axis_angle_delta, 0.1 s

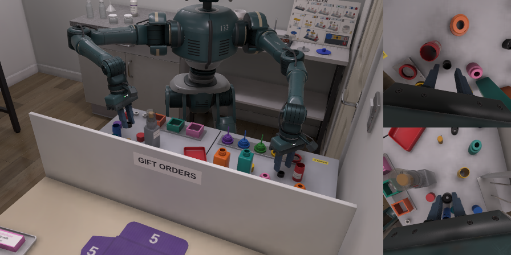R 452 -335 124, 14 16 -98, 77 -63 0, 23. L 640 188 45, 0 0 -100, 35 -94 0, 38. Base. Camera 1495 -242 795, -82 11 -56, 11 99 3

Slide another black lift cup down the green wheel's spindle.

right position: -0.1 1.4 4.8; rotation: -0.11 0.95 0.28 0.2; gripper: 1.5
left position: 0.0 0.0 0.0
base: 0.0 0.0 0.0
